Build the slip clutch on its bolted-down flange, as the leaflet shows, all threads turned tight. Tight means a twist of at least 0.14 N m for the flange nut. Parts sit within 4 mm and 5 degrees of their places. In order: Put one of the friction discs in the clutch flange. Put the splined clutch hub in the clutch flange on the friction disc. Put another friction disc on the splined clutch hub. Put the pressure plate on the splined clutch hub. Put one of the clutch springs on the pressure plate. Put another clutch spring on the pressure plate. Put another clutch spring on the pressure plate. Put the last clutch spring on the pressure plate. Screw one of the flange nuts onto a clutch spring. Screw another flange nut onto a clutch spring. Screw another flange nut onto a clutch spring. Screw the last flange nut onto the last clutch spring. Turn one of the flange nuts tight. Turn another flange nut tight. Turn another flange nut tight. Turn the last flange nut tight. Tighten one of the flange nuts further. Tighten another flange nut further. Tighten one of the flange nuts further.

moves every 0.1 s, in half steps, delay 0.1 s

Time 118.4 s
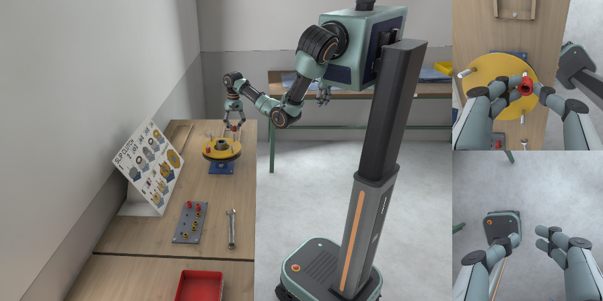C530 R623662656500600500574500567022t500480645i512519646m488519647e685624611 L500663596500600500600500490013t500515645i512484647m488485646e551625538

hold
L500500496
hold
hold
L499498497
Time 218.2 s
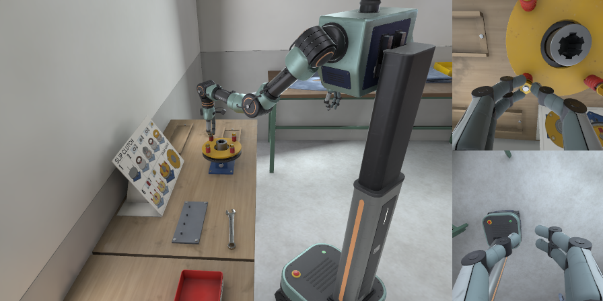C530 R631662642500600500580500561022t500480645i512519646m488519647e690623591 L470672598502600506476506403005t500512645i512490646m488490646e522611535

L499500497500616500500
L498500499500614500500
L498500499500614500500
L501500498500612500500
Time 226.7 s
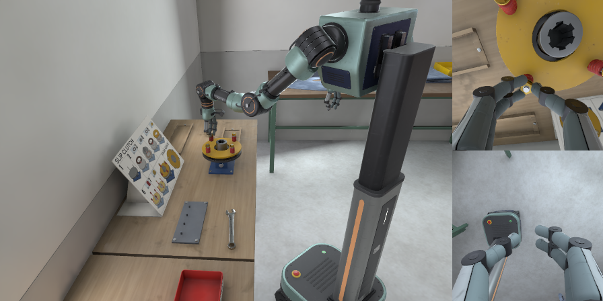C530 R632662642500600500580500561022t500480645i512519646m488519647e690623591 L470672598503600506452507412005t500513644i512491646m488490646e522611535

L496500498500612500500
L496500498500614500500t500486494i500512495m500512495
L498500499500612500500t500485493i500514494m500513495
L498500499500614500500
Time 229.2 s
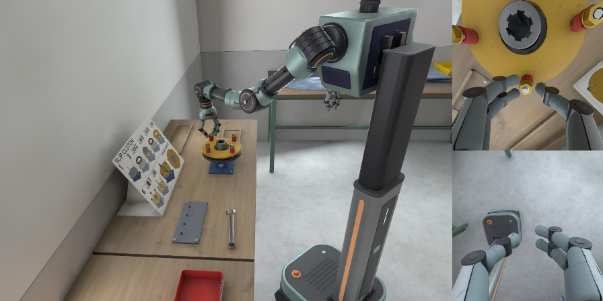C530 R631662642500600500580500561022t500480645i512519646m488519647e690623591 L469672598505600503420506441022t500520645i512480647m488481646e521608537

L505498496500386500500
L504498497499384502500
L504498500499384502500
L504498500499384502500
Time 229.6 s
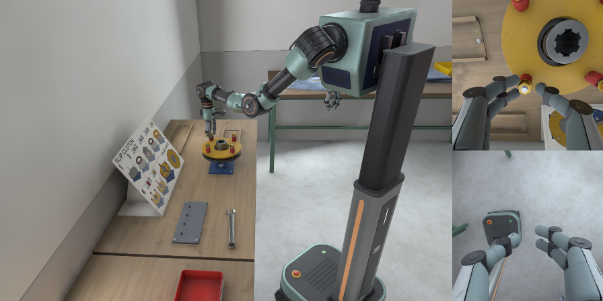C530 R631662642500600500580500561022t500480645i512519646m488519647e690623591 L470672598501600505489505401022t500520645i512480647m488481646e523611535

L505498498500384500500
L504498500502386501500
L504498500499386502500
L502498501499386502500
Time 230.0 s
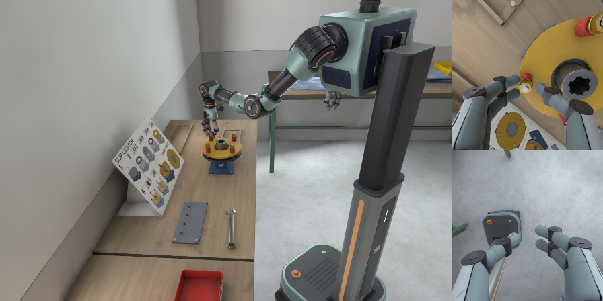C530 R631662642500600500580500561022t500480645i512519646m488519647e690623591 L471672598496600504568506427022t500520645i512480647m488481646e525613535

L502498501499384502500
L501498503499386502500
L501498503500384500500
L500496500501386503500
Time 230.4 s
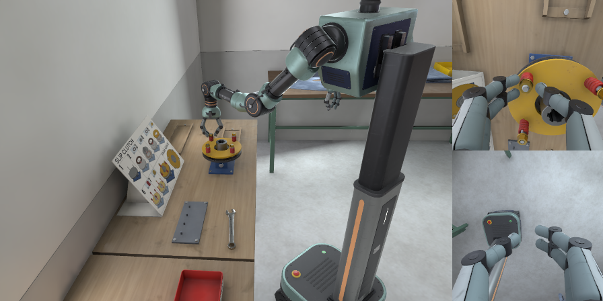C530 R631662642500600500580500561022t500480645i512519646m488519647e690623591 L471672599494600499600506502022t500520645i512480647m488481646e526611538

L498498499501386503500
L498498499500386500500
L498496499500384500500
L498498499499386502500
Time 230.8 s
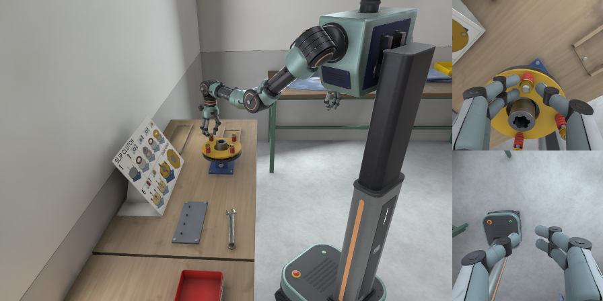C530 R631662642500600500580500561022t500480645i512519646m488519647e690623591 L470672599497600495565506576022t500520645i512480647m488481646e524608541

L498498499499412502500
L499498497500456500500
hold
hold
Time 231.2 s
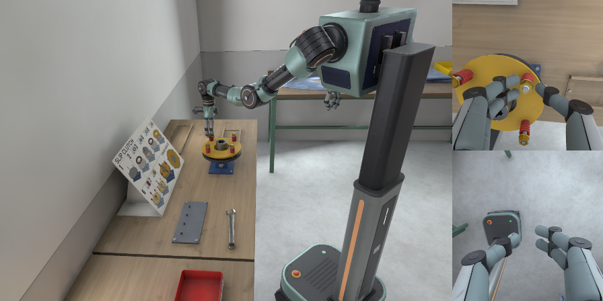C530 R631662642500600500580500561022t500480645i512519646m488519647e690623591 L470672599500600494509506599022t500520645i512480647m488481646e522605543

hold
L502498496t500495500i500505500m500505500
hold
Lt500495500i500505500m500505500
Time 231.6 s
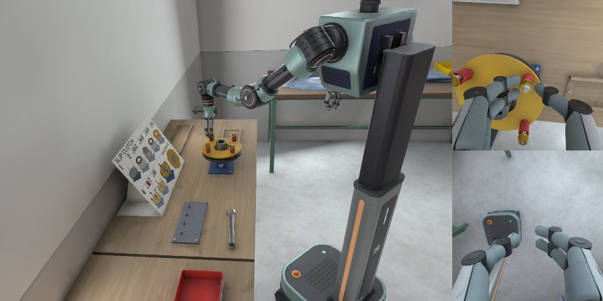C530 R631662642500600500580500561022t500480645i512519646m488519647e690623591 L470672599500600494509506599018t500518645i512482647m488483647e522605543

L502498496500502500500i500505500m500505500
L502498496500506500500t500501500i500505500m500505500
L502498496500510500500t500501500i500505500m500501500
L502498496500516500500i500503500m500499500
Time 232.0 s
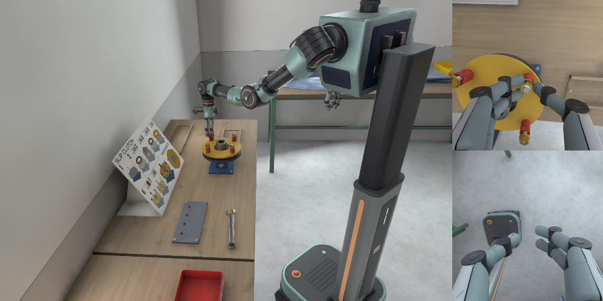C530 R631662642500600500580500561022t500480645i512519646m488519647e690623591 L470672599500600494512506599012t500517646i512487647m488487647e522605542

L501498498500524500500t500492497i500503498m500504498
L501500498500540500500t500491497i500503498m500505498
L504500497502560501500t500491497i500503498m500506498
L505498496502586501500i500504499m500507498
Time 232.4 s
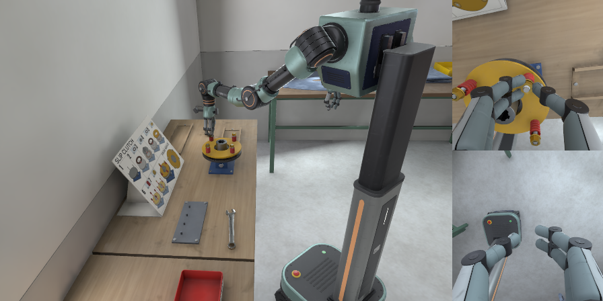C530 R631662642500600500580500561022t500480645i512519646m488519647e690623591 L470672599498600494535506593009t500514645i512489646m488488646e523606542

L503498495501604498500t500493497i500506498m500508497
L503500495499612497500t500492497
L503500495501616498500t500491497i500507497m500508497
L504498493501614498500t500490496i500507497m500508497
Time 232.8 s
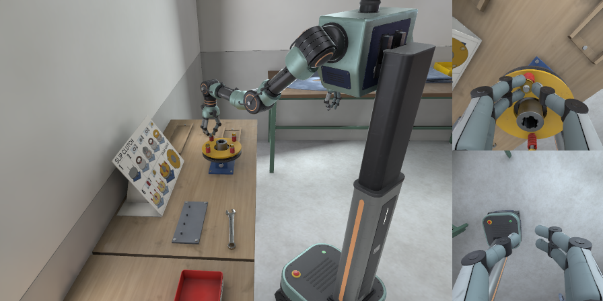C530 R631662642500600500580500561022t500480645i512519646m488519647e690623591 L470672599495600497590506544008t500514645i512489646m488489646e525609540

L502500492500614500500t500489496i500508497m500509497
L501500494500616500500t500489495i500510496m500510496
L501500494501616498500t500488495m500510496
L499500493499614497500t500487495i500511496m500510496
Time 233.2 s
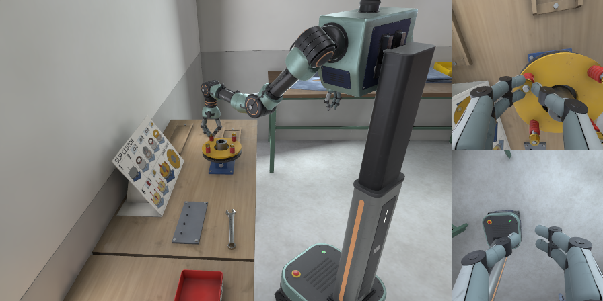C530 R631662642500600500580500561022t500480645i512519646m488519647e690623591 L471672598494600502592506462007t500513645i512489646m488489646e526612536

L499500493499614497500
L499500493501614498500t500486494i500513495m500512495
L498500495501614498500t500485493i500514494
L498500495498614499500
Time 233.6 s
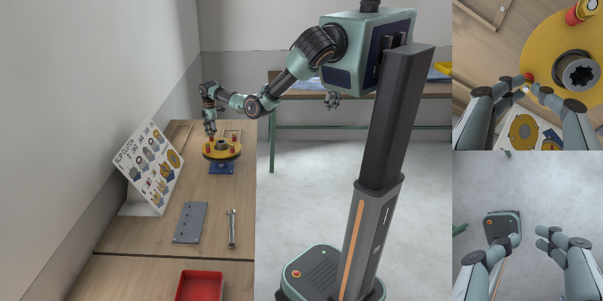C530 R631662642500600500580500561022t500480645i512519646m488519647e690623591 L470672598498600506534506406007t500513645i512488647m488489646e524613534

L498500495498616499500t500484492i500515493m500513494
L498500495500614500500
L500500496499616497500i500514494
L499500497498616499500
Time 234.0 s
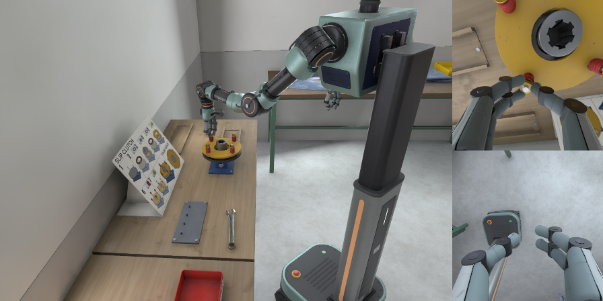C530 R631662642500600500580500561022t500480645i512519646m488519647e690623591 L470672598503600506453506412006t500512645i512488646m488489646e522611535

L499500497498616499500
L500500496500606500500
L500500496500580500500
L501500494498554499500
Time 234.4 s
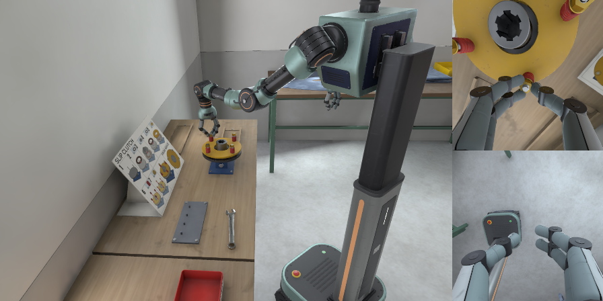C530 R631662642500600500580500561022t500480645i512519646m488519647e690623591 L469672599506600503404507472006t500512645i512487647m488490646e520607538

L501500494497528501500
L502498492
hold
hold
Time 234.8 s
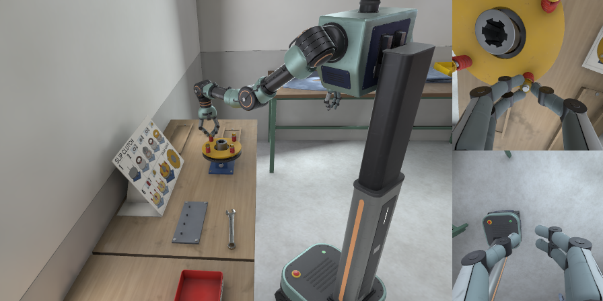C530 R631662642500600500580500561022t500480645i512519646m488519647e690623591 L469672599506600501401506489006t500512645i512487647m488490646e520606540

hold
hold
Lt500489495i500511496m500509497
L502498492500502500500t500497499i500503499m500503499
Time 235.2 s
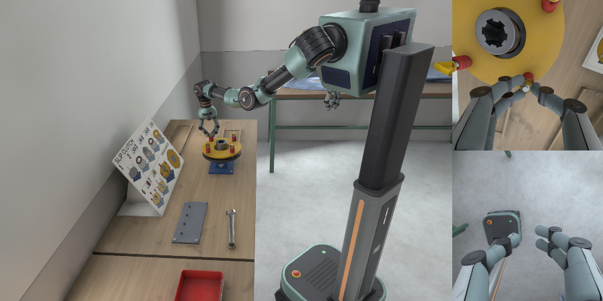C530 R631662642500600500580500561022t500480645i512519646m488519647e690623591 L469672599506600501401506489006t500512645i512487647m488490646e520606539

L502498492500500500500t500501500i500499500m500499500
L502496492t500502500i500497500m500497500
L501488494497498501500t500503500i500496500m500496500
L501482494497494501500t500504500i500495500m500494500
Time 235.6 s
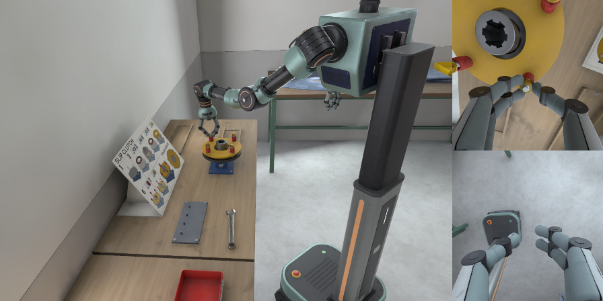C530 R631662642500600500580500561022t500480645i512519646m488519647e690623591 L469672599507600501401507490011t500515645i512486647m488488646e520606539

L501476494497472501500t500509500i500492500m500490500
L500478496497446501500t500507500m500491500
L503478495496424500500m500494500
L510482489493410501500m500498500
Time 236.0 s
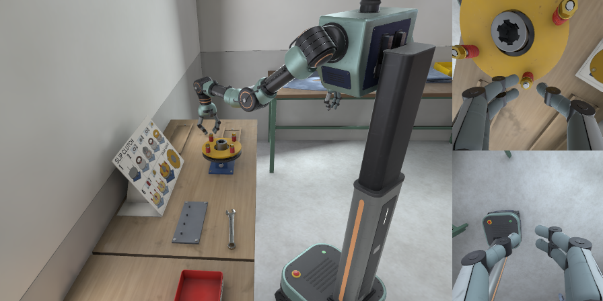C530 R631662641500600500580500561022t500480645i512519646m488519647e690623591 L469668598506600500407506463027t500523645i512478647m488478646e520606539

L517488480492402503500
L525494473494396504500
L529498465494392504500
L530498464492386503500
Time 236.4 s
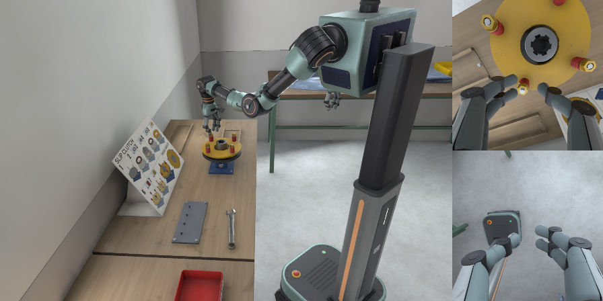C530 R631662642500600500580500561022t500480645i512519646m488519647e690623591 L473666594505600500456502410029t500523645i512477647m488478646e523611535

L530498464492384503500
L529498465494386504500
L529498465493384505500
L529498465493386505500
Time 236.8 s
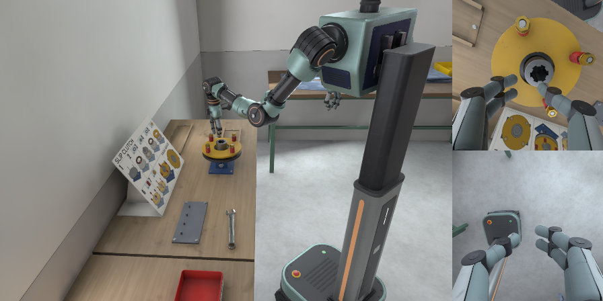C530 R631662642500600500580500561022t500480645i512519646m488519647e690623591 L480666586504600498538497407029t500523645i512477647m488478646e528618527

L532498465495384506500
L532498465495384506500
L529498465495386504500
L529500465495386504500
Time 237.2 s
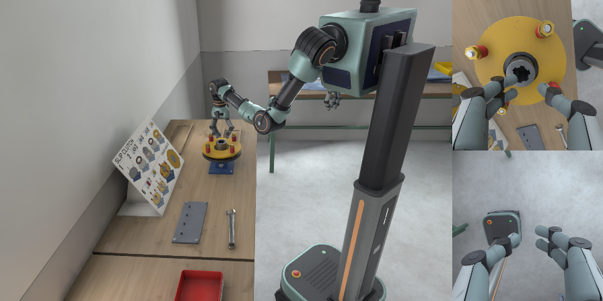C530 R631662642500600500580500561022t500480645i512519646m488519647e690623591 L486666579502600496594497467029t500523645i512477647m488478646e533623521

L529500465496386507500
L529498465495384509500
L531498466495384509500
L531498466498386508500
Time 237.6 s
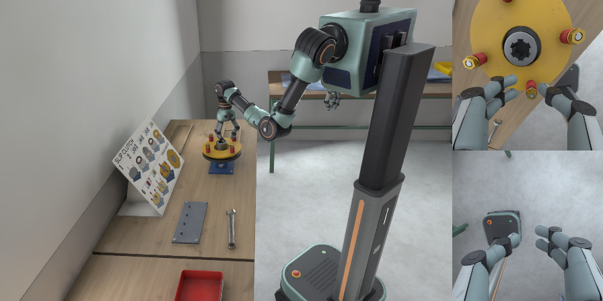C530 R631662642500600500580500561022t500480645i512519646m488519647e690623591 L492666572501600495588502548029t500523645i512477647m488478646e537627514

L524504472498398508500
L515510480499414506500
L507520490499420506500
L502528496500426504500
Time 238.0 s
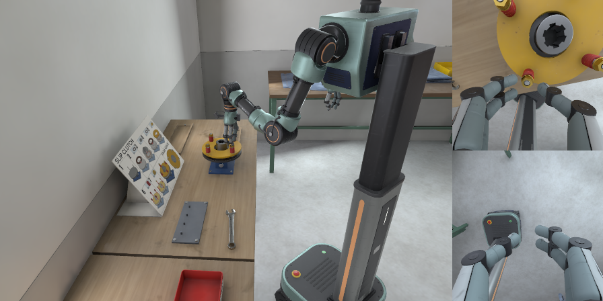C530 R632662642500600500580500561022t500480645i512519646m488519647e690624591 L496668567500600494535505594029t500523645i512477647m488478646e542629509

L501522498499450502500
hold
hold
hold
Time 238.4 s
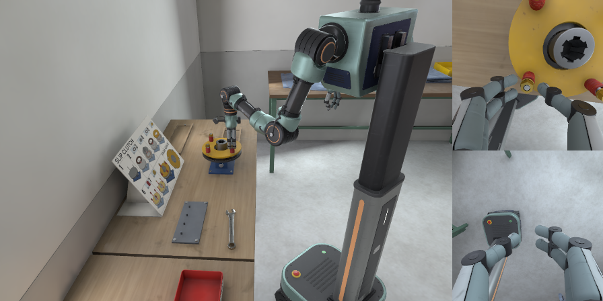C530 R631662642500600500580500561022t500480645i512519646m488519647e690624591 L496671567500600494506506600029t500523645i512477647m488478646e543629508

L499498497500500500500t500495500i500506500m500505500
hold
Li500506500
Lt500495500i500506500m500505500
L501498498502502501500i500506500m500505500
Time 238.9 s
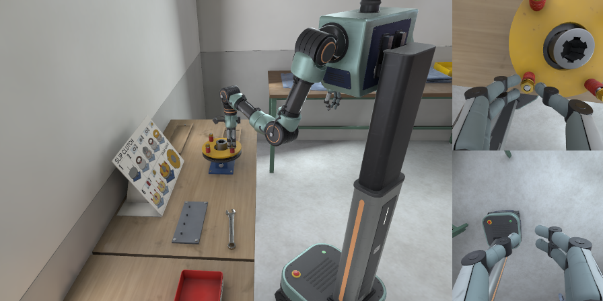C530 R631662642500600500580500561022t500480645i512519646m488519647e690624591 L496671567500600493506507600020t500519645i512482647m488482646e543629508

Lt500496500i500506500
Lt500495500i500506499m500505500
Lt500501500i500503499m500505500
Lt500501500i500501499m500505500
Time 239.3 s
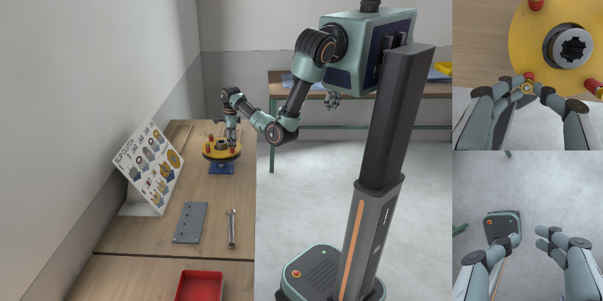C530 R631662642500600500580500561022t500480645i512519646m488519647e690624591 L496671567500600494507506600011t500515646i512488647m488487647e543629508

Lt500496498i500504498m500502499
Lt500487495i500508497m500505497
Lt500484494i500511496m500507496
Lt500486495m500508497
L502498496500508500500m500508497
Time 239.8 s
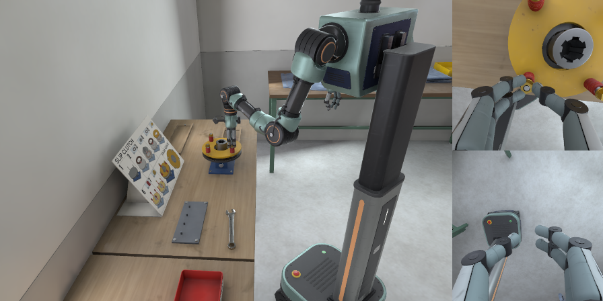C530 R631662642500600500580500561022t500480645i512519646m488519647e690624591 L496671567500600494507506600007t500513645i512490646m488489646e543629508

L502498496500520500500t500488495
L502498496500540500500
L502498496500562500500t500486494i500511496m500509496
L503498495500586500500t500484493i500512495m500511496
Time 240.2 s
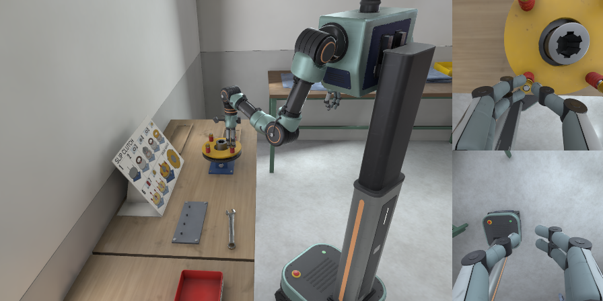C530 R631662642500600500580500561022t500480645i512519646m488519647e690623591 L496671567499600494522506597006t500513645i512490646m488489646e543629508

L505500496501606498500t500483492i500514494m500512495
L503500495501614498500
L504500493499614497500
L504500493499616497500
